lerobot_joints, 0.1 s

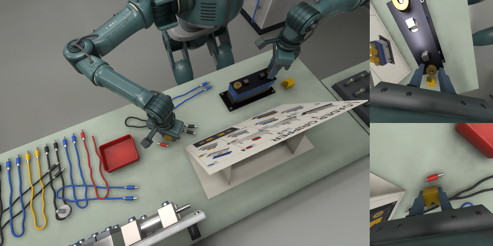R joints 89 69 -90 103 -91 88 -102, 443 -360 22, 1 1 -100, -70 -71 -1, 31. L joints 97 29 -84 109 99 -97 -43, 394 68 109, 0 0 -100, -83 56 0, 35. Torso joints 246. Base. Camera 693 -380 667, -39 13 -91, 40 92 -4
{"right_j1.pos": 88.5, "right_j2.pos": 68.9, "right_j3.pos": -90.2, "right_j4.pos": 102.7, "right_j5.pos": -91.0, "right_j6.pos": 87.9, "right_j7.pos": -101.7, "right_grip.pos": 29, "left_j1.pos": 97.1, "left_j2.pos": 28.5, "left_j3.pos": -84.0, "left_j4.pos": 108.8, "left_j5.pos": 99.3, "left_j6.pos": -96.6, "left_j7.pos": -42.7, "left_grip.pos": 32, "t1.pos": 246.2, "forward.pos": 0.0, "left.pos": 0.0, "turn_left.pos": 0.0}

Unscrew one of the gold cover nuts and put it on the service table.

{"right_j1.pos": 88.1, "right_j2.pos": 68.9, "right_j3.pos": -90.3, "right_j4.pos": 102.7, "right_j5.pos": -91.2, "right_j6.pos": 87.4, "right_j7.pos": -101.8, "right_grip.pos": 1, "left_j1.pos": 97.1, "left_j2.pos": 28.4, "left_j3.pos": -84.0, "left_j4.pos": 108.8, "left_j5.pos": 99.3, "left_j6.pos": -96.6, "left_j7.pos": -42.7, "left_grip.pos": 32, "t1.pos": 246.3, "forward.pos": -0.2, "left.pos": 0.0, "turn_left.pos": 0.0}
